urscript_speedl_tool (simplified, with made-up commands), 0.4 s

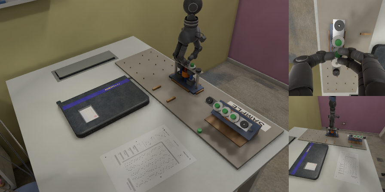R 168 564 900, -2 100 -2, -83 -3 -55, 5, tips 0 -16 158, 15 11 160, -15 12 160. Base. Camera 705, -4 65 76, 100 7 0

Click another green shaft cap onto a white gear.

speedl(in_tool([0.000, 0.001, -0.005, 0.00, 0.00, 0.00]), a=5)
rq_move(255)
set_thumb([0.000, 0.006, -0.001])
set_index([0.000, -0.003, -0.001])
set_middle([0.000, -0.003, -0.001])
set_base([0.000, 0.000, 0.000])
